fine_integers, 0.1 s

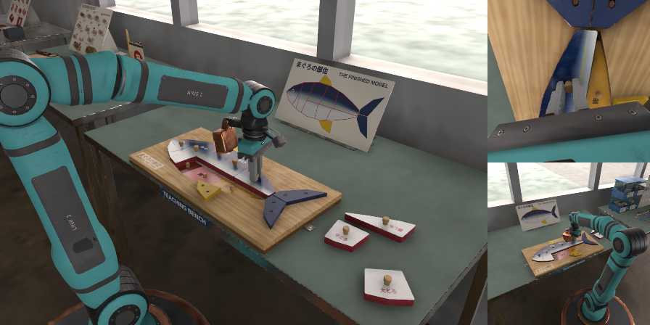R 471 -172 54, 0 0 -100, -100 -5 0, 15. Base. Camera -371 -709 663, 72 49 -49, 55 -83 -3
47094,-17237,5367,22738,-21666,-44,1488,0,0,0

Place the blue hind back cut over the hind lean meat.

47087,-17221,5292,22739,-21669,-37,3189,15,-7,1
